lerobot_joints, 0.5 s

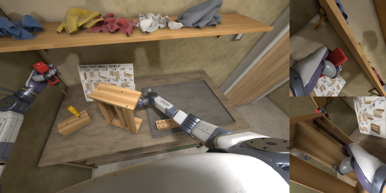R joints 31 13 -40 54 124 -78 -16, 467 28 166, -73 68 0, 68 73 0, 27, tips 15 27 125, 21 68 125, 4 69 125, -13 68 122, -27 70 109. L joints 20 47 -10 87 136 -27 7, 651 316 410, 35 -93 11, -93 -36 -9, 0, tips 18 -40 119, 20 -53 120, 6 -43 118, -11 -42 111, -28 -61 110. Torso joints 873. Base. Head -14 52. Camera 124 -18 737, 60 -15 -79, -24 -97 0
{"right_j1.pos": 30.9, "right_j2.pos": 13.3, "right_j3.pos": -40.1, "right_j4.pos": 54.3, "right_j5.pos": 123.8, "right_j6.pos": -77.5, "right_j7.pos": -16.1, "right_grip.pos": 28, "right_thumb_x.pos": 15.3, "right_thumb_y.pos": 26.7, "right_thumb_z.pos": 124.6, "right_index_x.pos": 21.1, "right_index_y.pos": 67.9, "right_index_z.pos": 125.1, "right_middle_x.pos": 3.9, "right_middle_y.pos": 68.8, "right_middle_z.pos": 124.9, "right_ring_x.pos": -12.8, "right_ring_y.pos": 68.4, "right_ring_z.pos": 121.6, "right_little_x.pos": -27.4, "right_little_y.pos": 70.4, "right_little_z.pos": 109.3, "left_j1.pos": 20.3, "left_j2.pos": 46.7, "left_j3.pos": -10.3, "left_j4.pos": 87.0, "left_j5.pos": 135.6, "left_j6.pos": -27.0, "left_j7.pos": 6.9, "left_grip.pos": 0, "left_thumb_x.pos": 18.5, "left_thumb_y.pos": -40.4, "left_thumb_z.pos": 118.8, "left_index_x.pos": 20.5, "left_index_y.pos": -53.3, "left_index_z.pos": 120.1, "left_middle_x.pos": 5.7, "left_middle_y.pos": -42.8, "left_middle_z.pos": 118.0, "left_ring_x.pos": -11.5, "left_ring_y.pos": -42.1, "left_ring_z.pos": 110.9, "left_little_x.pos": -27.6, "left_little_y.pos": -61.2, "left_little_z.pos": 109.8, "t1.pos": 872.7, "forward.pos": 0.0, "left.pos": 0.0, "turn_left.pos": 0.0, "pan.pos": -13.9, "tilt.pos": 52.1}

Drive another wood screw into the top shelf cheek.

{"right_j1.pos": 30.8, "right_j2.pos": 13.3, "right_j3.pos": -40.1, "right_j4.pos": 54.4, "right_j5.pos": 123.8, "right_j6.pos": -77.5, "right_j7.pos": -16.1, "right_grip.pos": 15, "right_thumb_x.pos": 15.4, "right_thumb_y.pos": 30.5, "right_thumb_z.pos": 123.7, "right_index_x.pos": 21.1, "right_index_y.pos": 60.4, "right_index_z.pos": 125.1, "right_middle_x.pos": 3.9, "right_middle_y.pos": 61.2, "right_middle_z.pos": 124.9, "right_ring_x.pos": -12.7, "right_ring_y.pos": 59.0, "right_ring_z.pos": 121.6, "right_little_x.pos": -27.4, "right_little_y.pos": 60.9, "right_little_z.pos": 109.4, "left_j1.pos": 20.3, "left_j2.pos": 47.0, "left_j3.pos": -10.4, "left_j4.pos": 87.2, "left_j5.pos": 135.5, "left_j6.pos": -26.9, "left_j7.pos": 7.1, "left_grip.pos": 0, "left_thumb_x.pos": 20.2, "left_thumb_y.pos": -79.0, "left_thumb_z.pos": 93.8, "left_index_x.pos": 20.0, "left_index_y.pos": -34.0, "left_index_z.pos": 111.9, "left_middle_x.pos": 5.4, "left_middle_y.pos": -40.5, "left_middle_z.pos": 116.9, "left_ring_x.pos": -11.2, "left_ring_y.pos": -40.5, "left_ring_z.pos": 109.8, "left_little_x.pos": -22.6, "left_little_y.pos": -56.6, "left_little_z.pos": 108.8, "t1.pos": 872.8, "forward.pos": 0.1, "left.pos": 0.0, "turn_left.pos": 0.0, "pan.pos": -13.8, "tilt.pos": 52.0}
